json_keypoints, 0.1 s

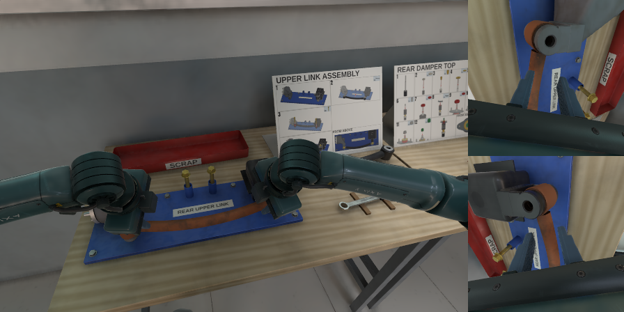R 451 -154 112, 42 9 -91, -88 -19 -42, 36. L 460 109 119, 39 -6 -92, 90 -20 39, 36. Base. Head -11 39. Camera 113 -17 538, 76 -15 -63, -20 -98 0
{"right": {"points": [400.8, -164.5, 220.4, 475.5, -148.8, 123.6, 425.9, -159.7, 99.8]}, "left": {"points": [413.4, 116.7, 228.8, 485.3, 103.8, 129.6, 435.1, 115.1, 107.5]}, "base": [0.0, 0.0, 0.000], "head": [-0.200, 0.679]}

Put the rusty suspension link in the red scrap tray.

{"right": {"points": [400.8, -164.5, 220.4, 475.5, -148.9, 123.6, 425.9, -159.7, 99.8]}, "left": {"points": [397.6, 124.7, 220.4, 472.2, 112.3, 123.1, 422.2, 122.0, 99.7]}, "head": [-0.199, 0.680]}
